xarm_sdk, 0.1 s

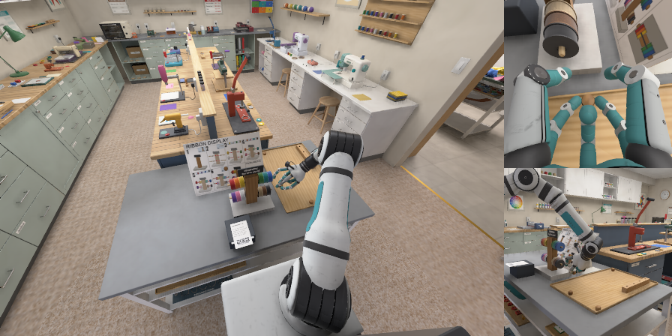R 588 -173 69, 7 70 -71, 52 -63 -57, 47, tips 0 -53 147, 50 -17 147, 11 17 150, 13 -17 94, -19 -5 149. Base. Camera 21 162 844, 67 -20 -71, -28 -96 0
arm.set_servo_cartesian([587.7, -173.4, 68.7, -141.5, -24.2, 21.4])
arm.set_gripper_position(251)
arm.move_thumb(0.0, -52.9, 146.9)
arm.move_index(50.3, -16.6, 146.6)
arm.move_middle(11.0, 16.6, 149.7)
arm.move_ring(12.5, -17.0, 93.6)
arm.move_little(-18.6, -5.3, 149.3)
base.move(0.0, 0.0, 0.0)

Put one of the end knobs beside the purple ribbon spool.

arm.set_servo_cartesian([611.9, -169.0, 94.8, -146.0, -21.4, 23.3])
arm.set_gripper_position(241)
arm.move_thumb(0.0, -53.4, 147.1)
arm.move_index(50.6, -16.6, 146.6)
arm.move_middle(9.4, 13.7, 147.9)
arm.move_ring(12.6, -17.0, 93.3)
arm.move_little(-16.0, -4.0, 148.1)
base.move(0.0, 0.1, 0.0)
